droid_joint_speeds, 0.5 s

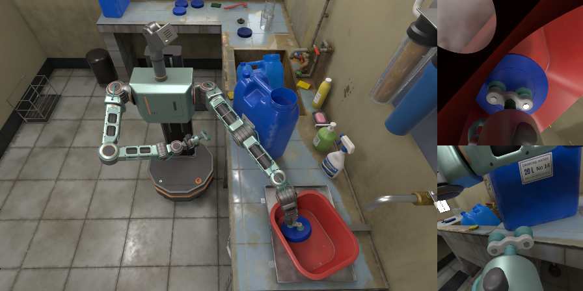R joints 78 4 71 111 -10 -12 -108, 241 238 950, -48 87 -1, 87 48 0, 40. L joints 98 27 -24 20 -15 -42 135, 755 648 920, 44 36 -82, 44 71 55, 0. Torso joints 608. Camera 1097 269 2039, -58 2 -81, 2 100 2

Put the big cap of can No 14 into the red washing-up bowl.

[0.00, 0.00, 0.00, 0.00, 0.00, 0.00, 0.00, 0.00, 0.00, 0.00, 0.01, 0.01, 0.01, 0.01, -0.01, 1.00, 0.000]
